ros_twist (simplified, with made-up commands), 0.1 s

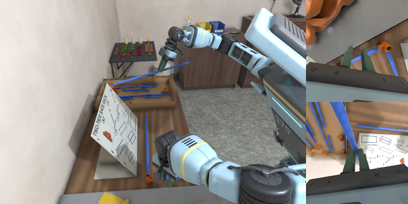R 571 -501 303, 42 12 -90, -34 94 -3, 11. L 580 60 79, 0 0 -100, 73 -68 1, 23. Base. Camera 628 535 770, -1 -83 -55, -100 3 -3

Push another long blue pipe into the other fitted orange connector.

right_twist: {linear: {x: -0.177, y: 0.159, z: -0.003}, angular: {x: 0.01, y: 0.09, z: 0.87}}
right_gripper: {position: 0.000}
left_twist: {linear: {x: 0.000, y: 0.000, z: 0.000}, angular: {x: 0.00, y: 0.00, z: 0.00}}
left_gripper: {position: 0.023}
cmd_vel: {linear: {x: 0.000, y: 0.000}, angular: {z: 0.00}}
